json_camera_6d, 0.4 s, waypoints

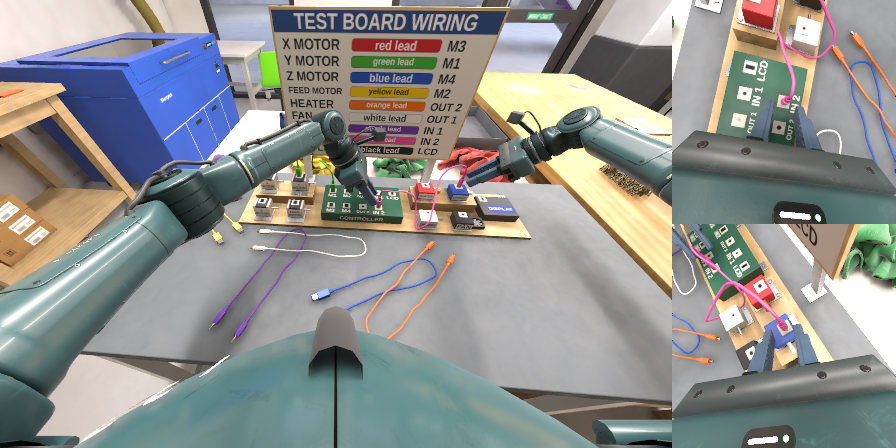R 360 -121 609, -61 33 72, 40 -65 64, 28. L 94 -72 598, 54 61 58, -7 72 -69, 29. Base. Head 0 47. Camera 466, 0 -68 -73
{"right": {"position": [0.360, -0.121, 0.609], "rotation": [-0.683, -0.682, -0.262, 0.403, -0.651, 0.643], "gripper": 0.028}, "left": {"position": [0.094, -0.072, 0.598], "rotation": [0.836, -0.329, -0.439, -0.075, 0.725, -0.685], "gripper": 0.029}, "base": [0.000, 0.000, 0.000], "head": [-0.001, 0.820]}

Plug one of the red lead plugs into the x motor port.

{"right": {"position": [0.374, -0.154, 0.537], "rotation": [-0.703, -0.671, -0.236, 0.406, -0.651, 0.641], "gripper": 0.028}, "left": {"position": [0.071, -0.117, 0.533], "rotation": [0.869, -0.463, -0.175, 0.246, 0.711, -0.658], "gripper": 0.029}, "base": [0.000, 0.000, 0.000], "head": [0.001, 0.820]}
